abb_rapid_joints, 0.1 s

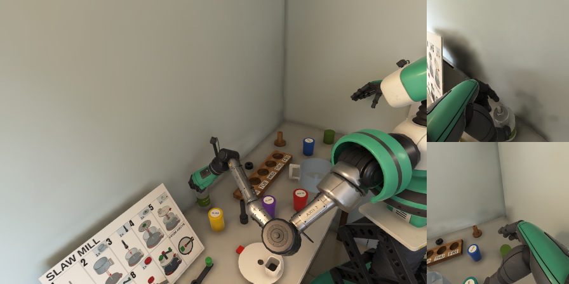R joints 23 32 21 132 70 -98 49, 417 -221 1155, 7 70 -71, 100 -9 1, 96, tips 15 -12 123, 21 106 124, 4 106 125, -13 107 122, -28 104 102. L joints -6 57 24 107 22 -86 96, 444 595 994, 43 2 -90, 1 -100 -2, 34, tips 15 -13 124, 15 -80 126, 6 -43 74, -10 -40 66, -21 -39 60. Torso joints 297. Base. Camera -343 732 1692, 81 -23 -53, -35 -92 -14
T_ROB_R: MoveAbsJ [22.5,32.3,20.8,132.0,69.7,-98.2,49.1], vmax, fine, tool0;
T_ROB_R: g_MoveTo 96.0;
T_ROB_R: Set_thumb [15.0,-12.1,123.1];
T_ROB_R: Set_index [21.1,105.7,124.2];
T_ROB_R: Set_middle [3.9,106.4,125.3];
T_ROB_R: Set_ring [-12.5,106.7,121.6];
T_ROB_R: Set_little [-28.1,104.4,102.2];
T_ROB_L: MoveAbsJ [-6.1,57.4,24.2,107.2,22.1,-86.1,95.9], vmax, fine, tool0;
T_ROB_L: g_MoveTo 33.7;
T_ROB_L: Set_thumb [15.3,-13.1,124.2];
T_ROB_L: Set_index [15.3,-80.3,125.6];
T_ROB_L: Set_middle [6.4,-43.3,74.3];
T_ROB_L: Set_ring [-10.0,-40.1,65.7];
T_ROB_L: Set_little [-21.1,-39.0,59.9];
Set_torso [296.8];
Set_base [0.0,0.0,0.0];

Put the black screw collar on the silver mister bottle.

T_ROB_R: Set_thumb [14.9,-12.0,123.1];
T_ROB_R: Set_index [21.1,105.6,124.3];
T_ROB_R: Set_middle [3.9,106.3,125.3];
T_ROB_R: Set_ring [-12.6,106.7,121.6];
T_ROB_L: MoveAbsJ [-5.5,58.0,24.7,107.5,22.8,-87.2,95.4], vmax, fine, tool0;
T_ROB_L: g_MoveTo 34.2;
T_ROB_L: Set_thumb [15.4,-12.8,124.1];
T_ROB_L: Set_index [15.4,-80.5,125.6];
T_ROB_L: Set_middle [6.4,-43.1,73.7];
T_ROB_L: Set_ring [-10.1,-40.2,65.9];
T_ROB_L: Set_little [-20.7,-39.1,59.9];
